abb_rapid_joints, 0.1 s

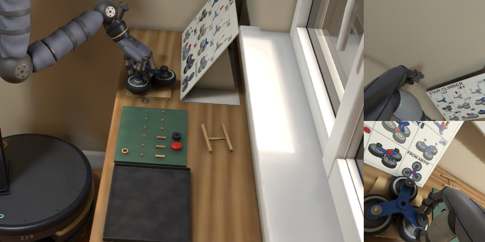R joints -9 14 -24 121 -22 -87 56, 403 -193 838, 0 0 -100, 85 -52 0, 34, tips 14 22 124, 24 71 125, 6 71 125, -10 40 60, -21 39 54. L joints 87 -7 -36 71 26 -115 41, 610 -23 1313, 0 0 -100, -100 0 0, 96, tips 15 12 123, 21 -106 124, 4 -106 125, -13 -107 122, -28 -104 102. Torso joints 782. Camera 110 -1605 1815, 24 74 -63, 97 -24 8
T_ROB_R: MoveAbsJ [-8.7,13.5,-23.9,120.9,-22.2,-87.0,56.1], vmax, fine, tool0;
T_ROB_R: g_MoveTo 34.2;
T_ROB_R: Set_thumb [13.7,21.8,123.9];
T_ROB_R: Set_index [23.5,70.8,125.2];
T_ROB_R: Set_middle [6.0,71.1,125.0];
T_ROB_R: Set_ring [-10.0,39.7,59.8];
T_ROB_R: Set_little [-21.4,39.1,53.9];
T_ROB_L: MoveAbsJ [87.1,-6.6,-36.5,71.4,25.9,-115.1,41.2], vmax, fine, tool0;
T_ROB_L: g_MoveTo 96.0;
T_ROB_L: Set_thumb [15.0,12.0,123.1];
T_ROB_L: Set_index [21.1,-105.7,124.2];
T_ROB_L: Set_middle [4.0,-106.2,125.3];
T_ROB_L: Set_ring [-12.5,-106.9,121.5];
T_ROB_L: Set_little [-28.1,-104.4,102.2];
Set_torso [782.3];

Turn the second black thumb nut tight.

T_ROB_R: g_MoveTo 34.5;
T_ROB_R: Set_thumb [14.3,22.3,123.9];
T_ROB_R: Set_index [23.5,71.9,125.2];
T_ROB_R: Set_middle [6.0,71.4,125.0];
T_ROB_R: Set_ring [-10.0,38.7,62.8];
T_ROB_R: Set_little [-21.0,39.3,56.1];
